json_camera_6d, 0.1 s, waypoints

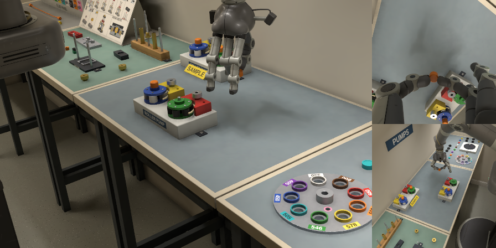R 131 -134 1336, 10 89 44, -49 43 -76, 14, tips 0 -20 158, 30 94 176, 0 17 160, -30 95 176. Base. Camera 602, -10 -89 -44
{"arm": {"position": [0.131, -0.134, 1.336], "rotation": [0.865, 0.140, -0.482, -0.491, 0.434, -0.756], "gripper": 0.014, "thumb": [0.000, -0.020, 0.158], "index": [0.030, 0.094, 0.176], "middle": [0.000, 0.017, 0.160], "ring": [-0.030, 0.095, 0.176]}, "base": [0.000, 0.000, 0.000]}

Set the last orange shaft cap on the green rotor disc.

{"arm": {"position": [0.067, -0.120, 1.323], "rotation": [0.871, 0.140, -0.471, -0.483, 0.424, -0.766], "gripper": 0.000, "thumb": [0.000, -0.016, 0.155], "index": [0.030, 0.094, 0.176], "middle": [0.000, 0.010, 0.156], "ring": [-0.030, 0.095, 0.176]}, "base": [0.000, 0.000, 0.000]}
